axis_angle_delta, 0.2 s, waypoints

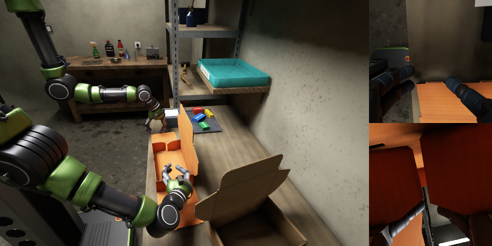R 519 -89 72, -5 98 -20, -99 -4 10, 14, tips 0 -17 145, 12 13 146, -12 16 147. L 456 248 29, -14 5 -99, 98 -14 -15, 42, tips 0 30 146, 12 -30 147, -12 -30 147. Base. Camera 469 -558 599, 16 82 -55, 98 -18 1

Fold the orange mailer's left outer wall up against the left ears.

right position: -0.6 0.2 -0.8; rotation: 0.96 0.26 0.08 2.4; gripper: 1.5; thumb: 0.0 -0.1 0.0; index: 0.0 -0.2 0.0; middle: 0.0 0.1 0.0
left position: 0.1 -1.0 1.7; rotation: -0.36 0.14 -0.92 0.9; gripper: 4.7; thumb: 0.0 0.4 0.0; index: 0.0 0.0 0.0; middle: 0.0 0.0 0.0
base: 0.0 0.0 0.0
